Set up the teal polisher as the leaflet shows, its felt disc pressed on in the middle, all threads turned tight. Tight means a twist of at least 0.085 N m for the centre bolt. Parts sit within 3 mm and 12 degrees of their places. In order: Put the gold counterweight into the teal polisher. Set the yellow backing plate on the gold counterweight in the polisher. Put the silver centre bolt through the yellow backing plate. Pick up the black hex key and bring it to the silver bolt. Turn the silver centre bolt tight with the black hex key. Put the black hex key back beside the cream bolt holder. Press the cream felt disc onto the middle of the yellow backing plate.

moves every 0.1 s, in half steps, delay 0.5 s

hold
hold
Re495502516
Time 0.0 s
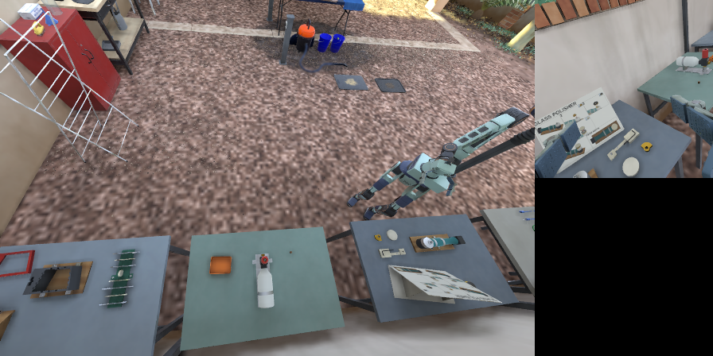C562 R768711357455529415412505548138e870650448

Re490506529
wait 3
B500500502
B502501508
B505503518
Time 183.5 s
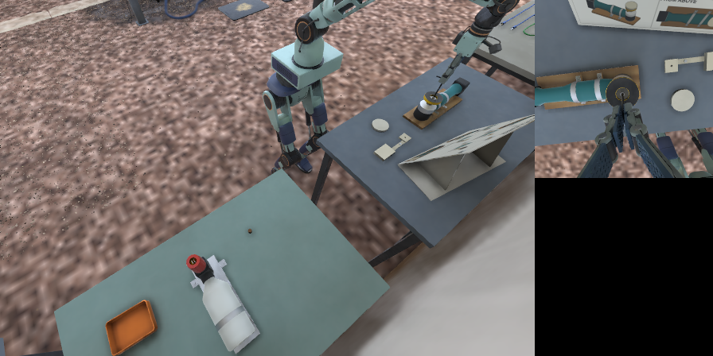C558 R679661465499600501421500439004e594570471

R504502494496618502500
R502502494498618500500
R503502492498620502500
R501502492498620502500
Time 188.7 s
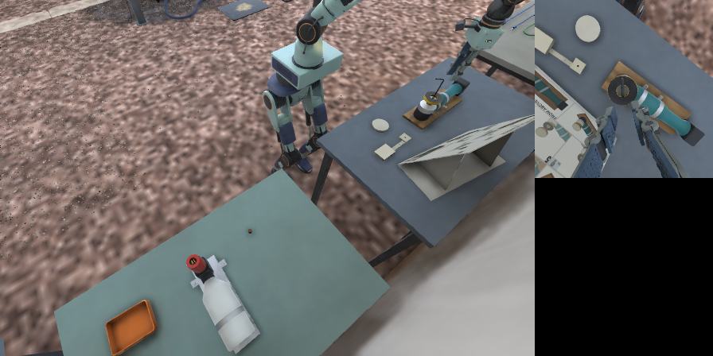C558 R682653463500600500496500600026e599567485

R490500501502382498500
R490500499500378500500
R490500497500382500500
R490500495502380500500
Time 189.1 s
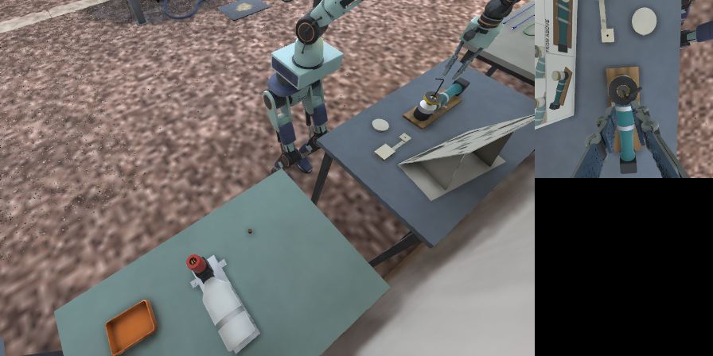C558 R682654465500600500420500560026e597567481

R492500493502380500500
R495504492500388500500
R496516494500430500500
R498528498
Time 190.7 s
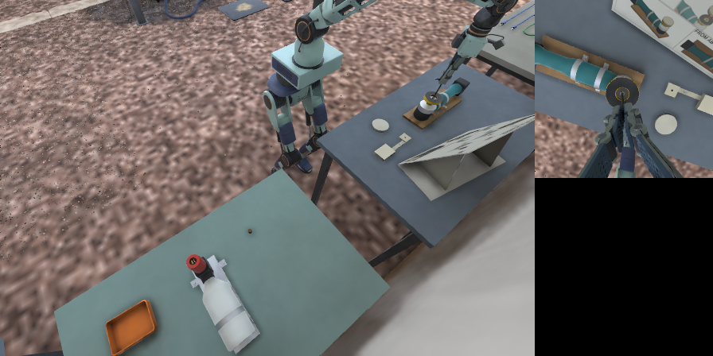C558 R677661464500600500469500405004e593571468

R510502501498620500500
R508502499496620500500
R508502497496620500500
R508502495496620500500
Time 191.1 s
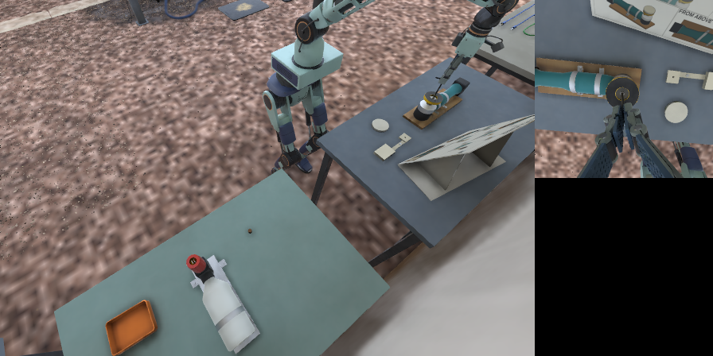C558 R678661464499600501436500423004e594570470

R506502494498618502500
R505502492498620502500
R503502492498618502500
R503502492498620502500
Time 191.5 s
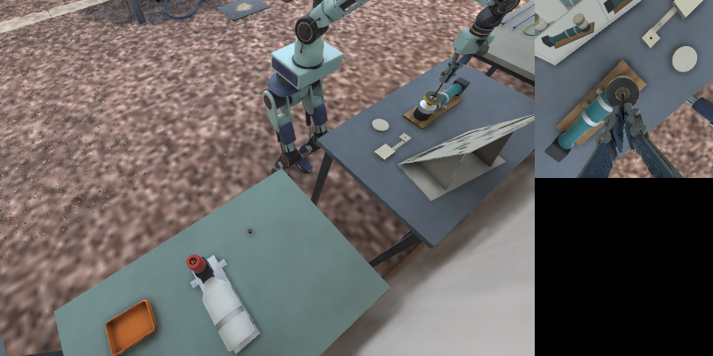C558 R680661465500600501400500501004e596569476

R500502494498618502500
R498502494498622504500
R498502494498618504500
R496502494498620502500
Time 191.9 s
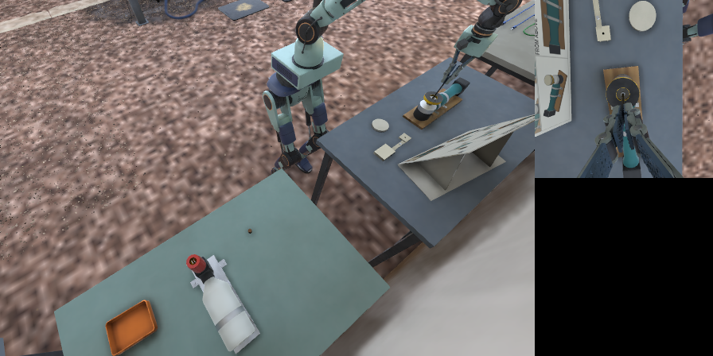C558 R682661464500600501438499579004e599568482

R494502496498620502500
R494502498500620500500
R492502499500620500500
R492502501498620502500
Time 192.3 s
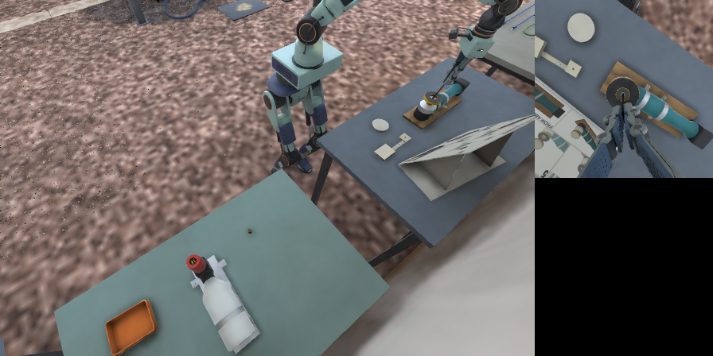C558 R682661462501600501523499597004e601567487

R494502504500620502500
R494502504500620500500
R496500506500618500500
R495500508500620500500
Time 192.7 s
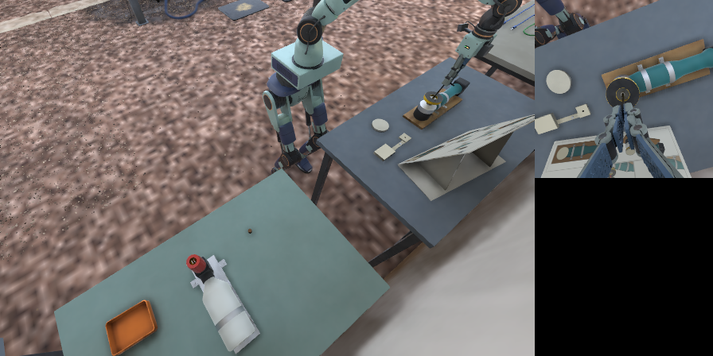C558 R681661461500600500591500542004e602567492

R497500508500620500500
R499500508498618500500
R501500508498618500500
R503500508500610500500
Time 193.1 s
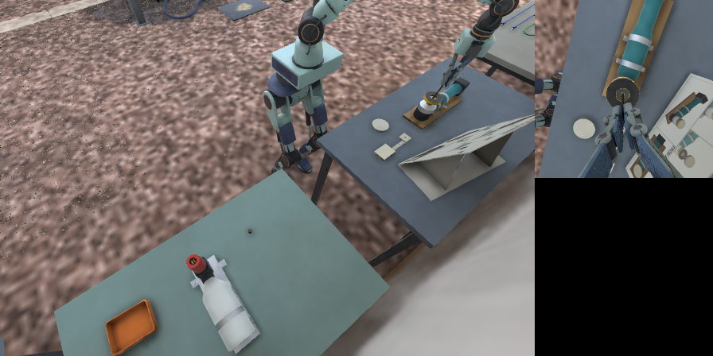C558 R679661461500600500590500456004e603566497

R504500504500572500500
hold
R500500500500504498500
hold
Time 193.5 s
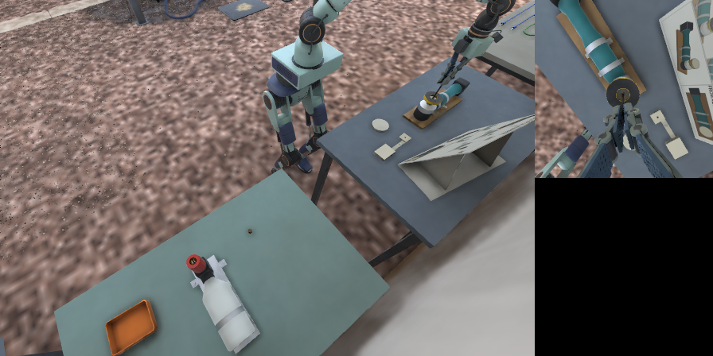C558 R678661463500600500521500402004e604566504

hold
R502500500500500500520
hold
hold
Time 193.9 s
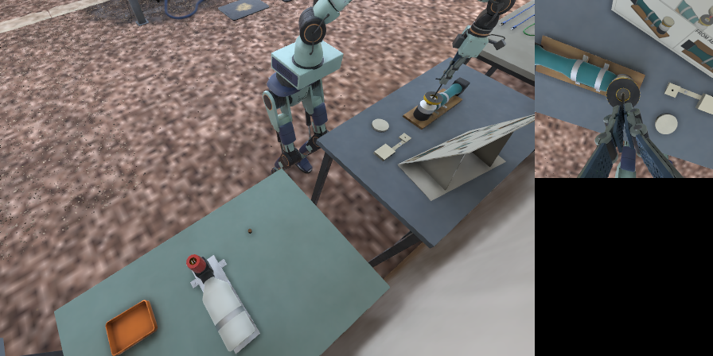C558 R678661464499600500468499405004e606568507

hold
hold
hold
R500496500
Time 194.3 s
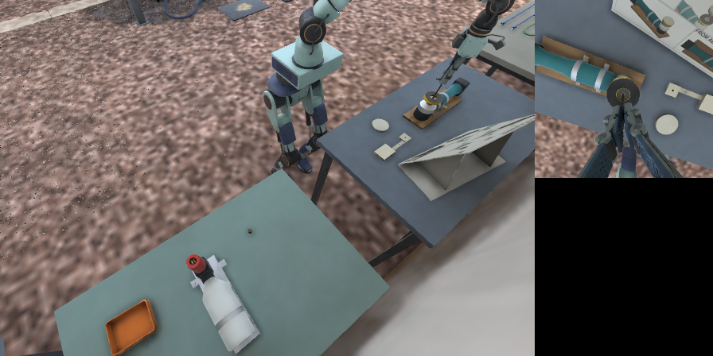C558 R678661464499600500468500405004e606567507

R498472500
R496450500500492500500
R494460498500450500500
R497488492500404500500
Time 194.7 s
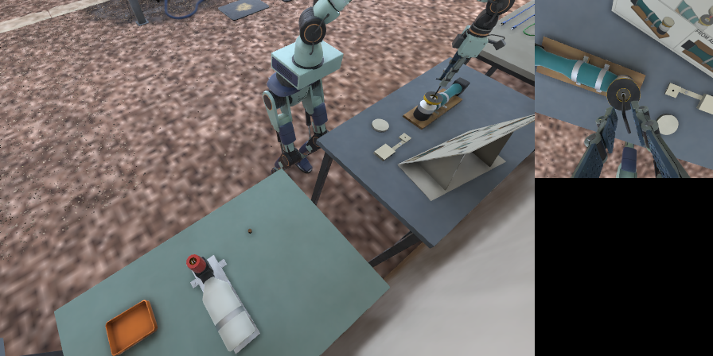C558 R678661464500600500468500405026e606567507

R501500488502386500500
R503500490502382500500
R505500492502378500500
R507502492500380500500
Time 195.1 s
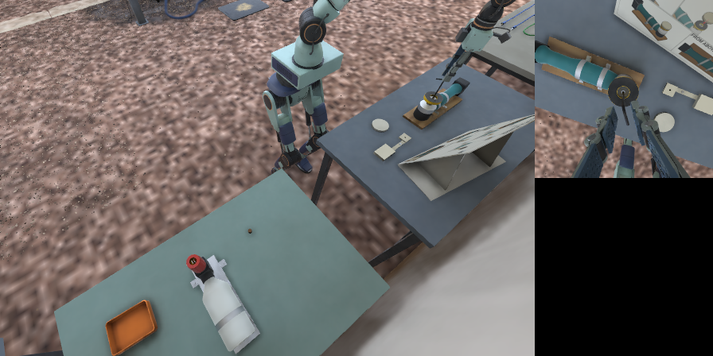C558 R678654464500600500475500403026e604565507

R509502493500380500500
R510500497502380498500
R510500499502380500500
R508500501502378500500
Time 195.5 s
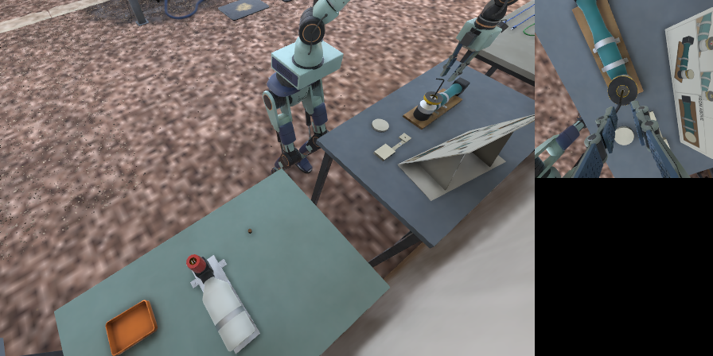C558 R678653462500600500556500417026e602564502

R510500503502380500500
R510500505502380498500
R508502507500382498500
R503504508500388500500
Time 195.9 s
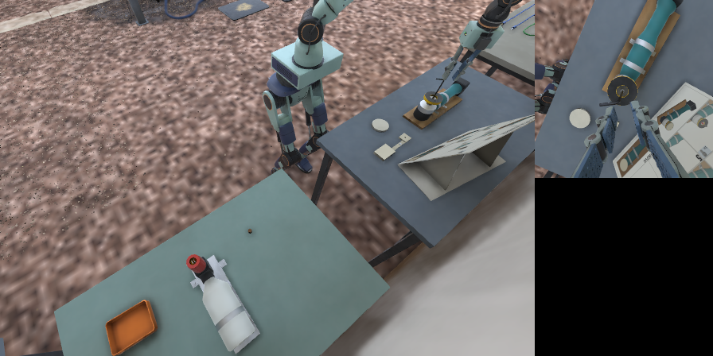C558 R680654461500600500600500492026e601565496

R485514511500432500500
R469528512500476500500
R473530510
R490528505502500500474
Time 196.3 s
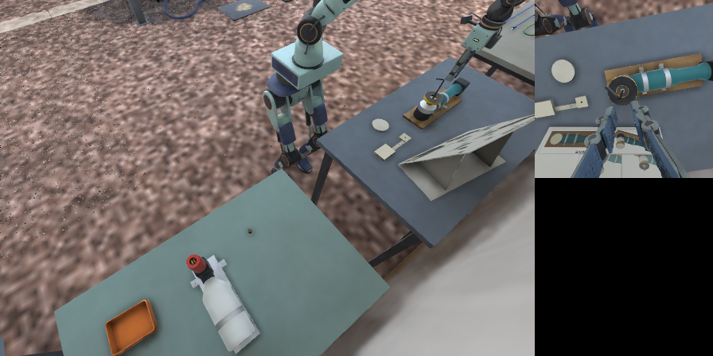C558 R682654462500600500568500574026e601566491

R500518500
hold
hold
hold
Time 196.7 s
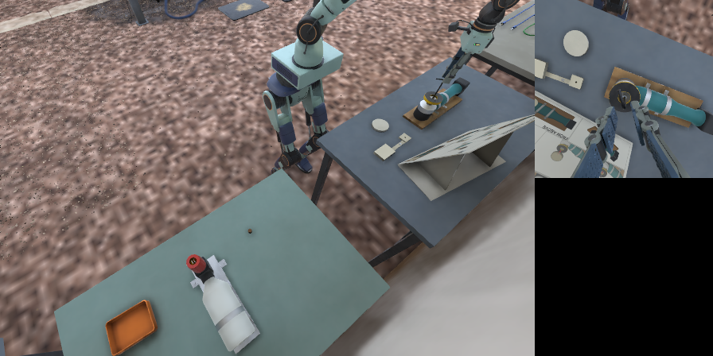C558 R678658464500600500532500595026e598564489

hold
R500500500500508500500
R504500500498542500500
R508502503498580500500
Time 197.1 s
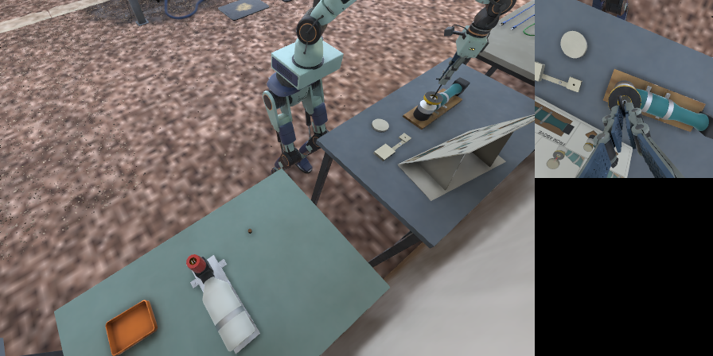C558 R678661464500600501532499595004e598564488

R508502503498598500500
R508502503498600500500
R508502501498600500500
R508502501498602500500
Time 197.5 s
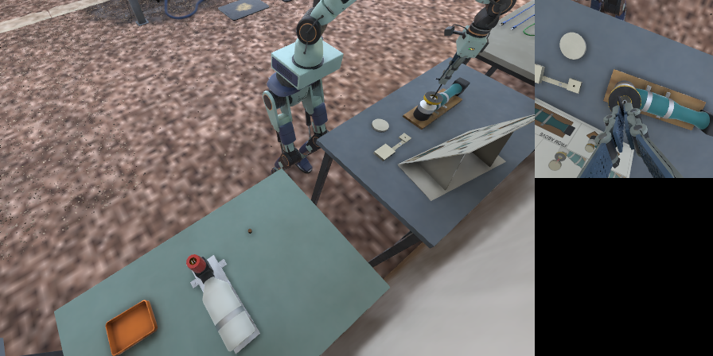C558 R678661464500600501538499593004e598564489

R508502499496602500500
R506502498496596500500
R504502498496584500500
R504502496498566500500
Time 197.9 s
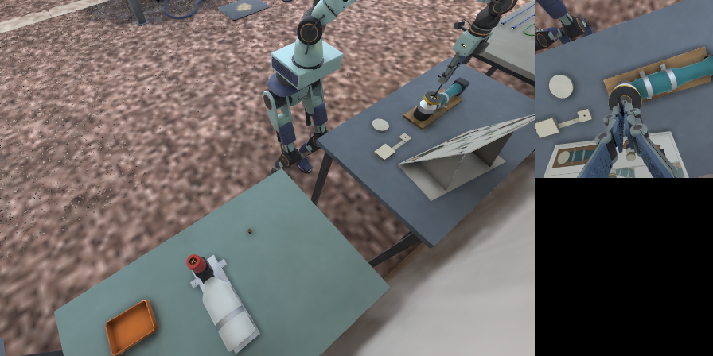C558 R679661465499600501589500545004e601565493

R502502498498558500500
R502502498498552500500
R502502500498534500500
hold
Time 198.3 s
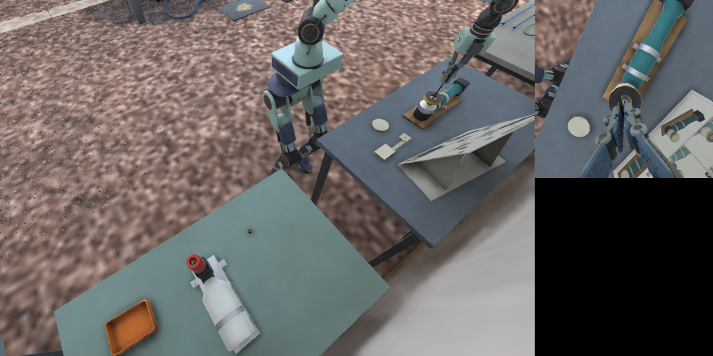C558 R681661465500600501597500474004e603566497

R500502500
hold
R500502500500502502520
hold
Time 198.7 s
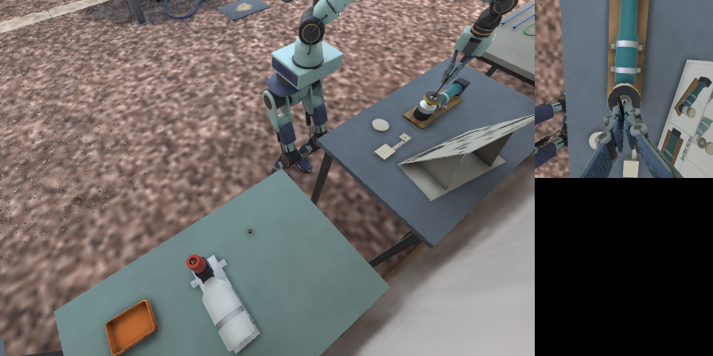C558 R681661465501600500579499438004e604566500

hold
R500498500
hold
hold
R500496500500498500500
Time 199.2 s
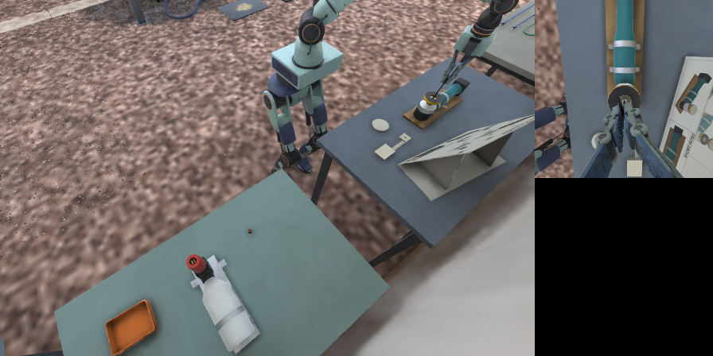C558 R681661465500600500577500437007e605567500

R500474500498486502500
R496456502494468504500
R481464511485442507497
R468484520481420509500
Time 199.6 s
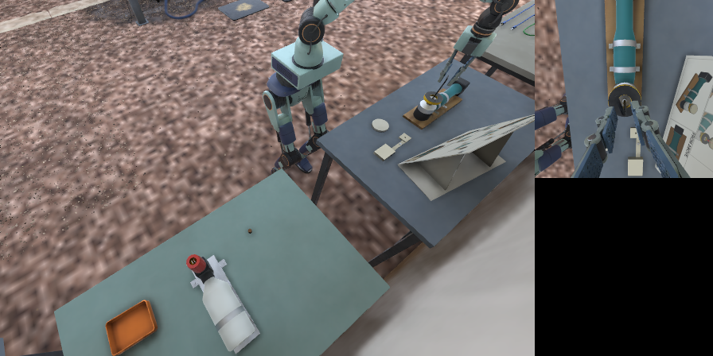C558 R681661465500600500577500436026e605567500

R466502524477408506500
R467514518478408502500
R471526516478408498500
R479534513478410494500
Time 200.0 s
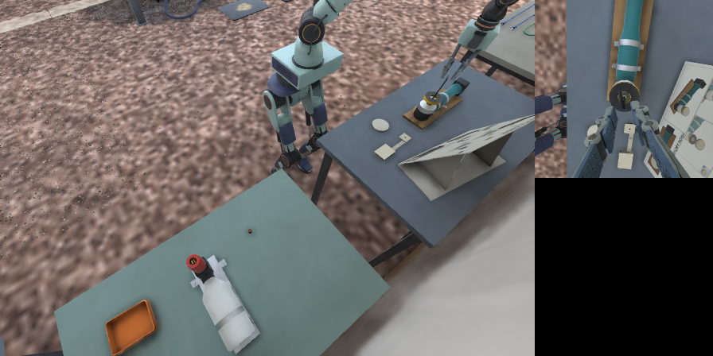C558 R680655465498600496587499450026e604566501

R489540507481414491500
R498540502485424489500
R504542494489444491500
R511536493494468494500
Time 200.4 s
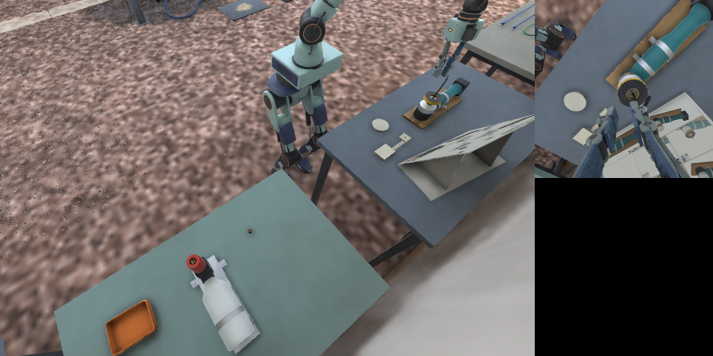C558 R673656469504598479599499516023e594557506

R508524497498484498500
hold
hold
hold
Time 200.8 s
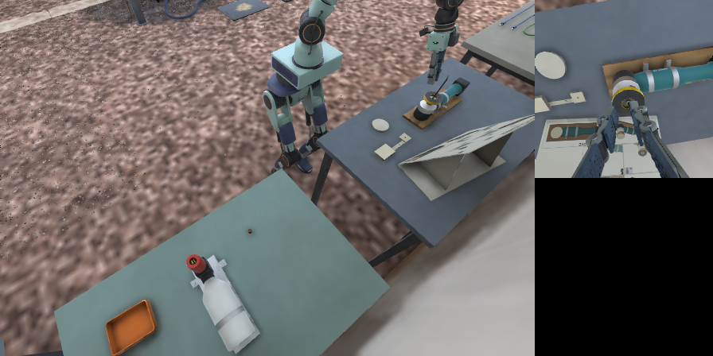C558 R671665470526593474571500570023e583551507

R513516489500500500497
R521532482
R526538480
R521532482500500500480
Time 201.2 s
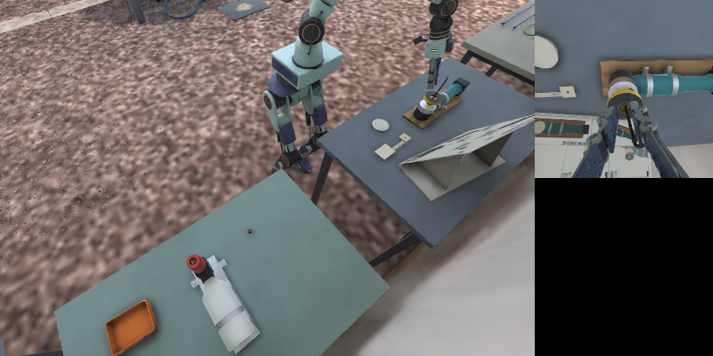C558 R672669470530592475564500577023e584551505

R513518489
hold
hold
hold
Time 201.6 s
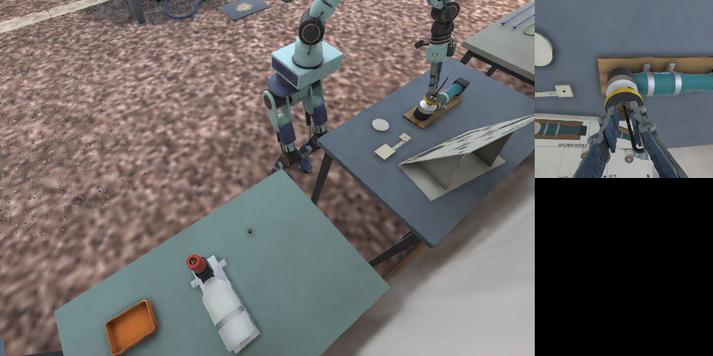C558 R676673467530592475564500577020e588553504

hold
hold
hold
R498468500502502500500
